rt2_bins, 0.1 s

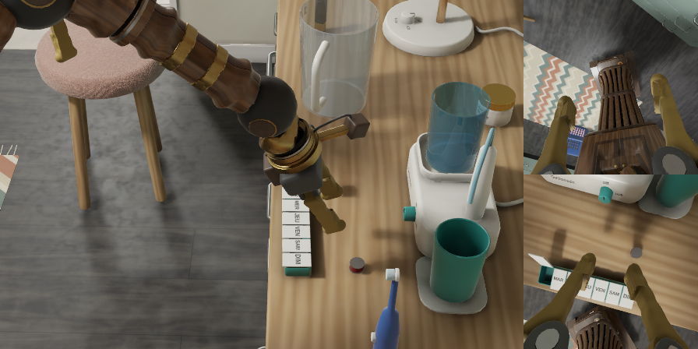R 592 -444 81, 38 -20 -90, -68 -72 -13, 41. L 428 -45 238, 0 0 -100, 0 -100 0, 100. Camera -38 -989 907, 50 54 -68, 73 -68 -1

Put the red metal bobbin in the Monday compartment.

0 126 120 121 117 125 134 150 128 128 128 128 128 128 0
